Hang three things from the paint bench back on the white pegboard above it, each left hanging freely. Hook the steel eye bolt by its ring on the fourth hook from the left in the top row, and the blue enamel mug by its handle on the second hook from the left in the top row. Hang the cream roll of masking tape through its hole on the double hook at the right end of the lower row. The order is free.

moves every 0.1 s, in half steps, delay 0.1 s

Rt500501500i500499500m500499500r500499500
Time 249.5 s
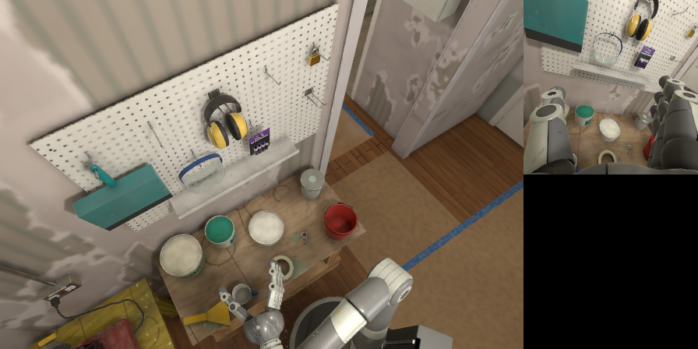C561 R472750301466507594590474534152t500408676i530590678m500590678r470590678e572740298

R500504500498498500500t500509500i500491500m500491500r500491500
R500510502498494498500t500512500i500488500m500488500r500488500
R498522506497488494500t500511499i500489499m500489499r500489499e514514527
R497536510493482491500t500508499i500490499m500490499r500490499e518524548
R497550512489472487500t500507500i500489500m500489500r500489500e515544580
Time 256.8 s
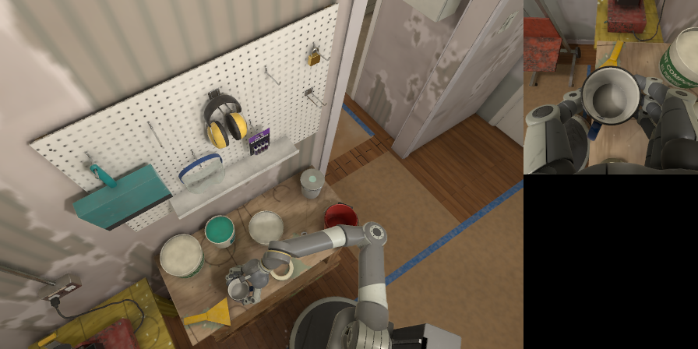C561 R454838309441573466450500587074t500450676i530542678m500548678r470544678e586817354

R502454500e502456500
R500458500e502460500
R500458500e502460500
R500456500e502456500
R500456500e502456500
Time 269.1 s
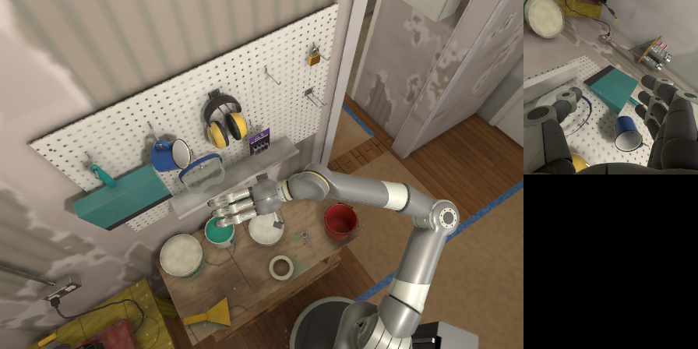C561 R456726349407535491474416452099t500437676i530560678m500560678r470560678e613734342

R506588502450522500500
R508586503452522500500
R508588503452524500500
R506588502452526502500
R506586502454526502500
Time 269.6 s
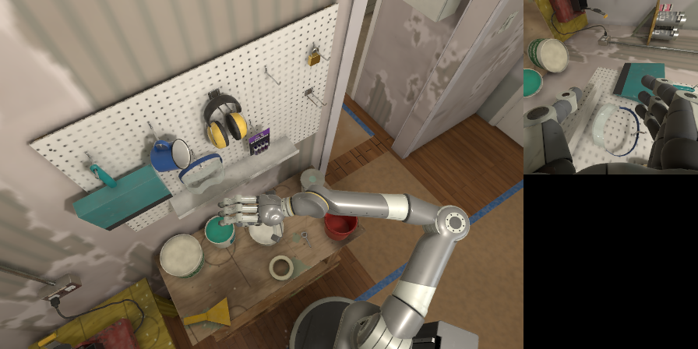C561 R458751350405530497470405503099t500437676i530560678m500560678r470560678e621736337

R508584501456526500500
R508578501460526499500
R506570501464526499500
R504570500464526499500
R506578501462528501500
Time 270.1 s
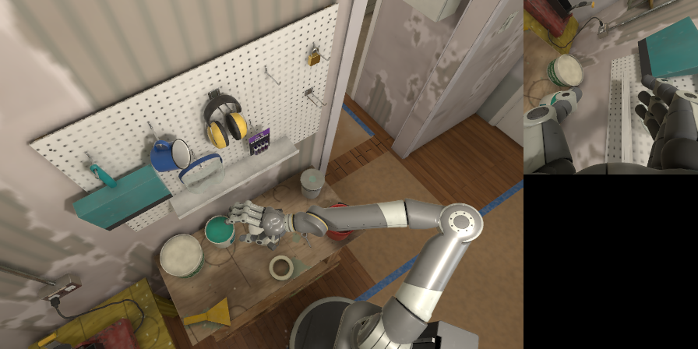C561 R460770351405530507475413542099t500437676i530560678m500560678r470560678e619718332

R508584503458532500500
R507586507458534498500
R505588506460534497500
R504592504458534496500
R502594502458536496500
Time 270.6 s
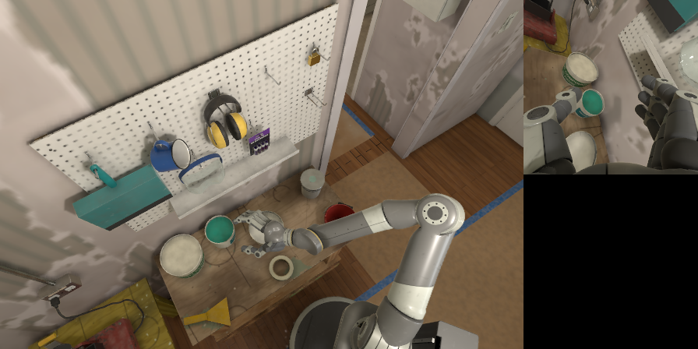C561 R462794352410536523494437577099t500437676i530560678m500560678r470560678e602705334

R504594502460536497500
R504594500462538495500
R508592497462540495500
R515590493464542495500
R521586488468544495500
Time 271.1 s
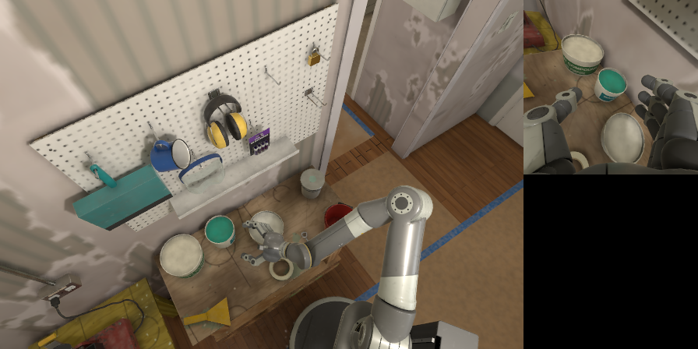C561 R464821353422550537524470592099t500437676i530560678m500560678r470560678e588716345

R528580480472546496500
R538572473476548494500
R547564468480550494500
R553556460482552495500
R558552459482550495500
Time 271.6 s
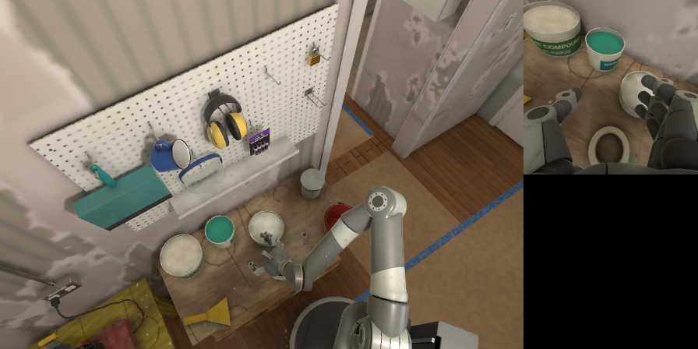C561 R475842347445564554563489577099t500437676i530560678m500560678r470560678e578734354

R562548457482550497500
R559546461484546497500
R553544466488538497500e491576507
R538540477492526499500e500564502
R521530488496514502500
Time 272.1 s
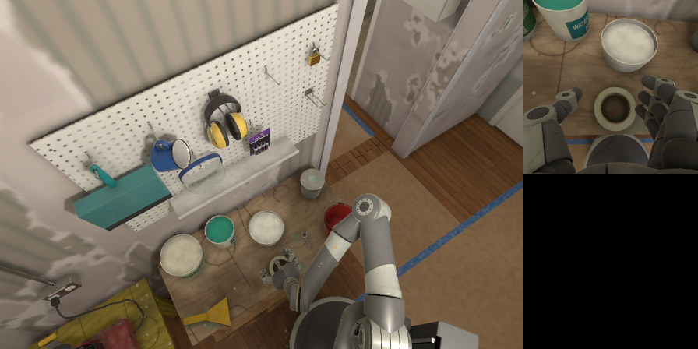C561 R492855337471573561588496547099t500437676i530560678m500560678r470560678e573756357

R510518497498506500500
hold
R500500500
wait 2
Rt500499500i500504501m500502500r500504500
Rt500491502i500515500m500509501r500521499
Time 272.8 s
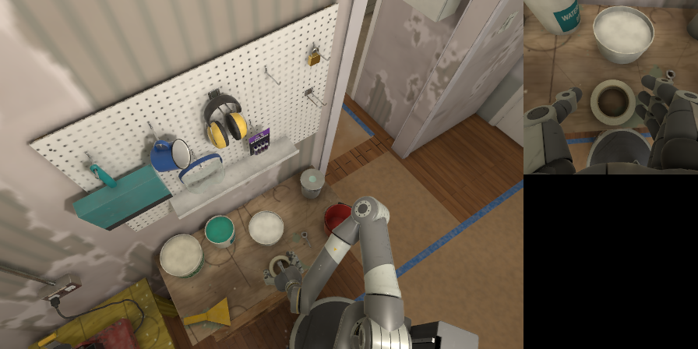C561 R494858336473574561590496544100t500437676i530560678m500560678r470560678e573761357

Rt500483503i500540494m500520502r500538495
Rt500475500i500549487m500525500r500551484
Rt500481499i500540484m500520498r500543480
Rt500489499r500526484
Rt500493498i500514489m500504499r500511491
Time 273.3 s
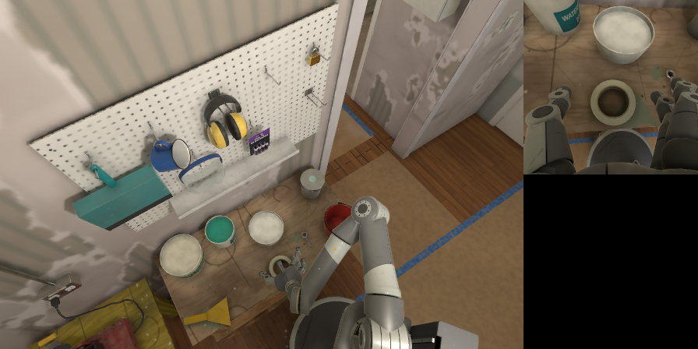C561 R494858336473574561590496544149t500414678i530611668m500586679r470613666e573761357

hold
hold
R502508500t500507499m500491500r500501499
R506520499t500512500m500487500
R512534499t500511500m500488500
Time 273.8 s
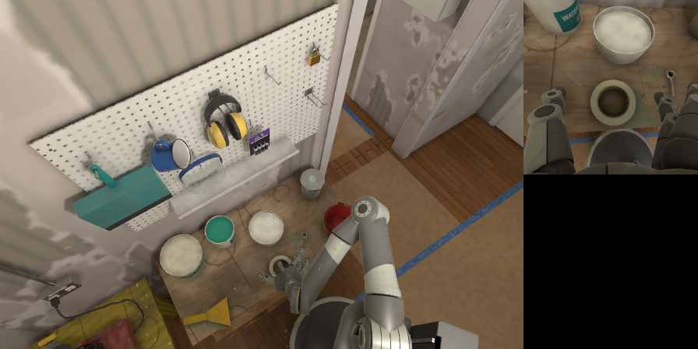C561 R494859336473574561590496544152t500410676i530624657m500588678r470624657e573762357

R514544501t500502500m500496501r500500501e508528499
R510546501t500511502i500495504m500482503r500498502e508532499
R506540502t500501500i500501500m500499500r500500501
R502534502t500502499i500501499
R502528502t500502500i500501499m500497500r500502498
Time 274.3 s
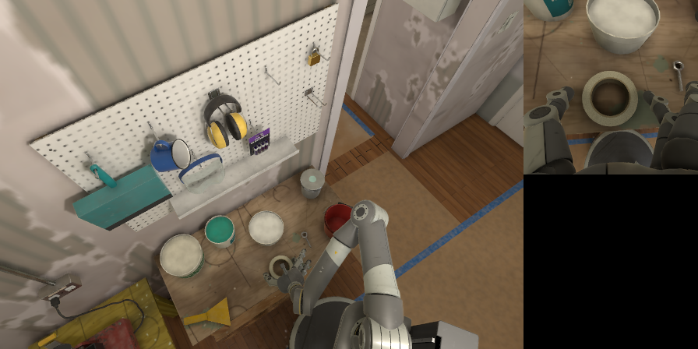C561 R497870336473574562590496544122t500423677i530622659m500568680r470622660e574769357

R500522502t500512502i500494505m500478501r500498501
R500518502t500500499i500501499m500503499r500503497
R500510500
Rm500515498r500508493
Rm500506499r500505496
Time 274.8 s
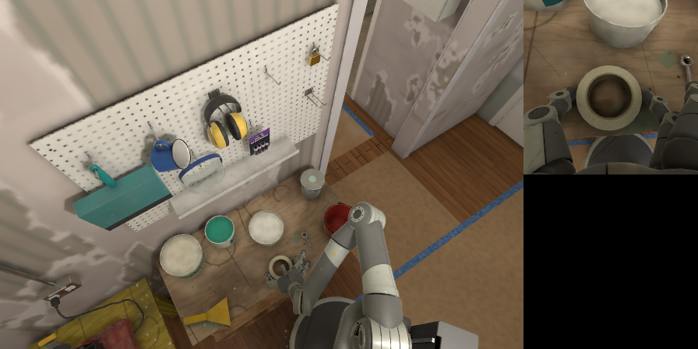C561 R497875337473574562590496544125t500424676i530624658m500572679r470621660e572772356

hold
Rt500508500m500496500
R498500502t500514500m500489500
Rm500489500
R500502500t500507500m500489500
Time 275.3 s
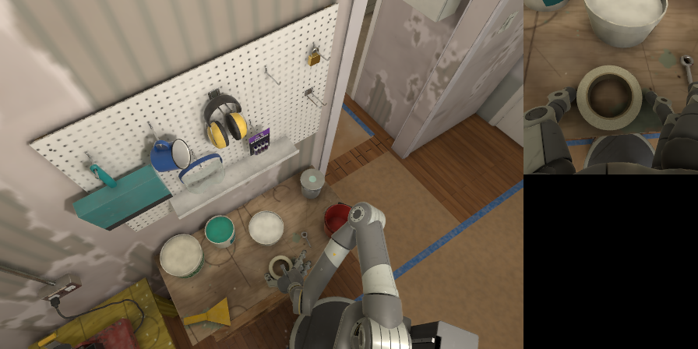C561 R497875337473574561590496544113t500432676i530624657m500569678r470625657e572772356

Rt500494500m500495500
Rt500492500m500499500
Rt500505501i500497503m500483500r500497502
Rt500520501i500494505m500466498r500494505
Rt500529500i500493506m500455494r500493506
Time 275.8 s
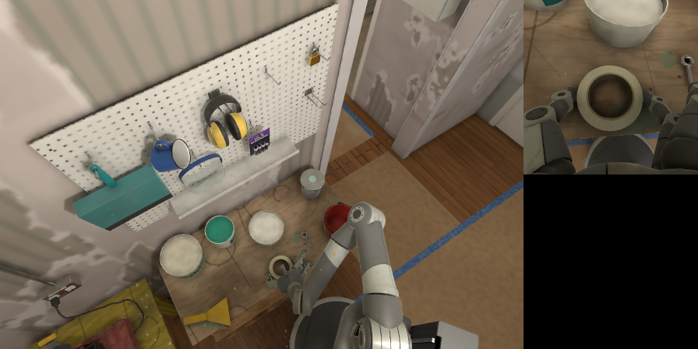C561 R497876337473574561590496544108t500430676i530624657m500561678r470624658e572772356

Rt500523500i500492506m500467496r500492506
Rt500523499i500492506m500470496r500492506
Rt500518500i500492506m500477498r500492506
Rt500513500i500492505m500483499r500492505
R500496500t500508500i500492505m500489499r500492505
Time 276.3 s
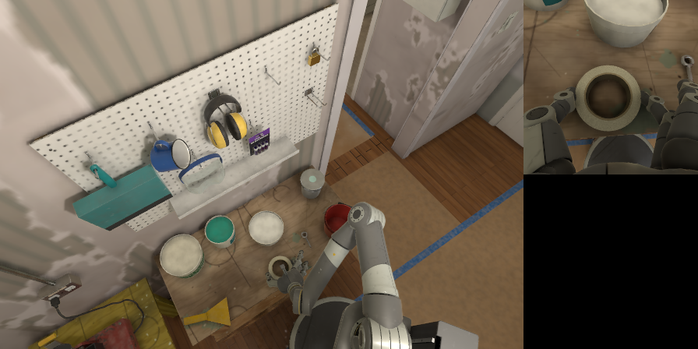C561 R497876337473574561590496544102t500433676i530612666m500558678r470614666e572772356

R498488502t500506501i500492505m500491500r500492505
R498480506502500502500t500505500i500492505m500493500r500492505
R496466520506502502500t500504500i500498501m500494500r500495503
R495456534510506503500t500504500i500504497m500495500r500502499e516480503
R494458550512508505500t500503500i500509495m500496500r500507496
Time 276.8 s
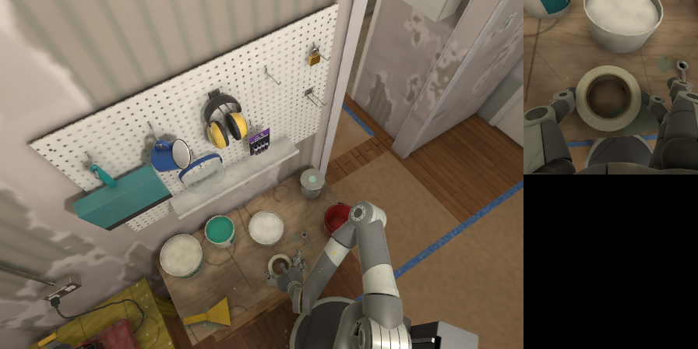C561 R496871339473573563590496543104t500432676i530601673m500559678r470604672e573769357

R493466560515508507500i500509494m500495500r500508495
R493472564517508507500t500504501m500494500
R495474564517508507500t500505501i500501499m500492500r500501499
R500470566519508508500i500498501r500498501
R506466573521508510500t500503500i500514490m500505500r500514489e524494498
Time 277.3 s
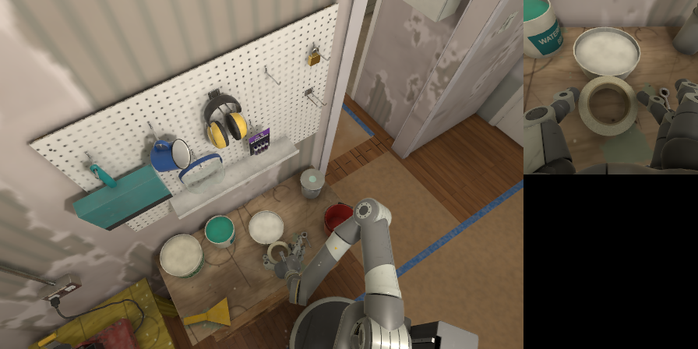C561 R495861357474560576594496535096t500435676i530611667m500554678r470611668e577764357

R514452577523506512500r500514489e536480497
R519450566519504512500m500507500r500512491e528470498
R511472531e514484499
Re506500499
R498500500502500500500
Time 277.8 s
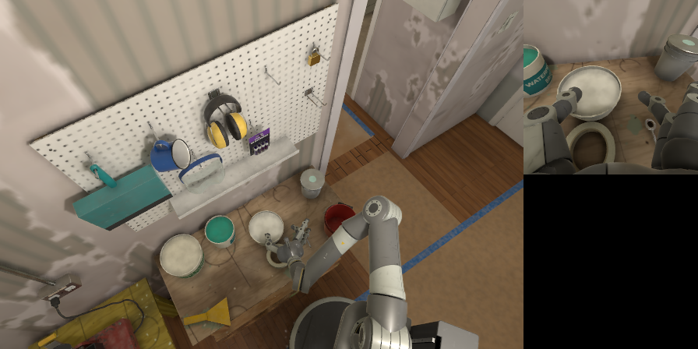C561 R498851372474547584595499531100t500437676i530624657m500560678r470625657e582759356

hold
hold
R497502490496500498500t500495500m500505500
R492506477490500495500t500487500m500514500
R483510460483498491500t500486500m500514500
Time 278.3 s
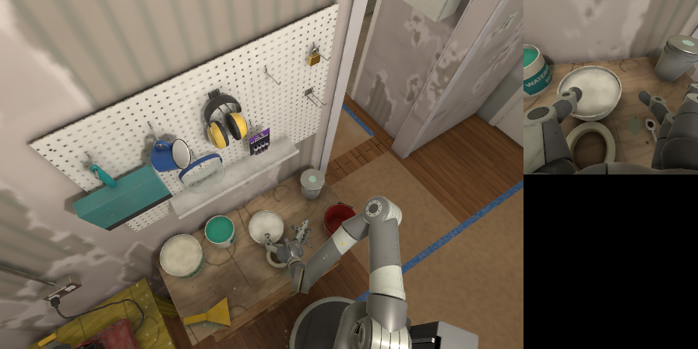C561 R497851371474547584595499531102t500436676i530625657m500561678r470625657e582760356

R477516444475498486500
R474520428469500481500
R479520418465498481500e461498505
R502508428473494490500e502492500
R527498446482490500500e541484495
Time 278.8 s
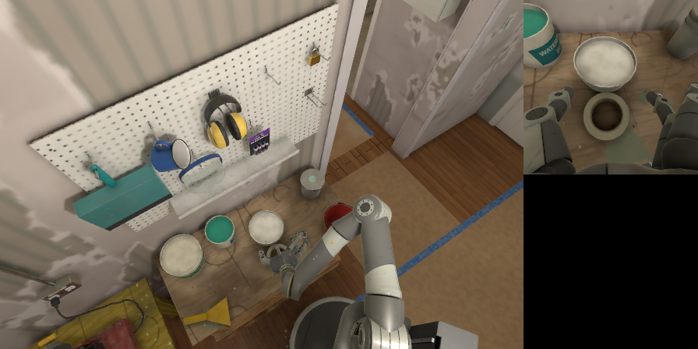C561 R492856354481569570594493533128t500423676i530625657m500575678r470625657e574759357

R526504472e536492497
R510516495498496502500e516504499
Re506510501
R498506502
hold
